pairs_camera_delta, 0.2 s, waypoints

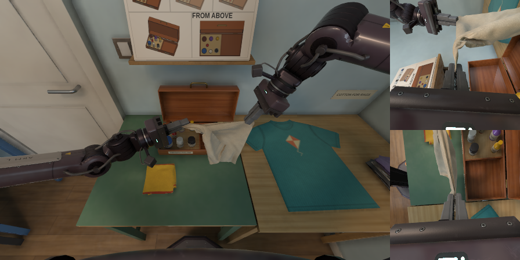R 180 -35 489, -39 62 69, -1 -75 67, 3. L -33 -24 492, 90 -36 24, -1 54 84, 2. Base. Head 0 48. Camera 1432, 0 -67 -75

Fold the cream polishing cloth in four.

R: position x=+2 y=+0 z=+0 rotation rx=+0.1 ry=+0.4 rz=-0.2 grip=+2 | L: position x=-3 y=+1 z=+0 rotation rx=+0.8 ry=+0.7 rz=+0.1 grip=-2 | base forward=+0 left=+0 turn_left=+0.0
